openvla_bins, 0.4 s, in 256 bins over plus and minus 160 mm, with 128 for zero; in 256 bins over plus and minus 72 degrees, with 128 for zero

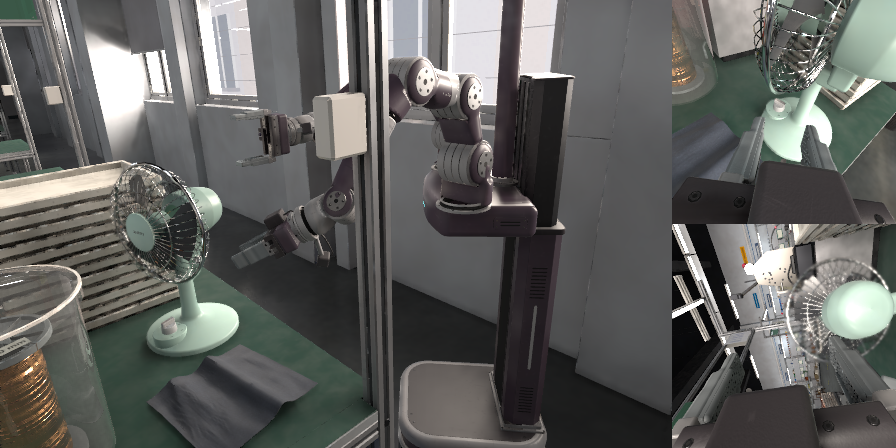R -220 -191 1029, -74 27 -61, 5 94 35, 94. L -181 61 885, -87 43 24, 9 -35 93, 42. Camera 563, -6 -94 -34

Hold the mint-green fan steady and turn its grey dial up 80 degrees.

130 155 138 128 128 128 255 130 156 138 128 128 128 113
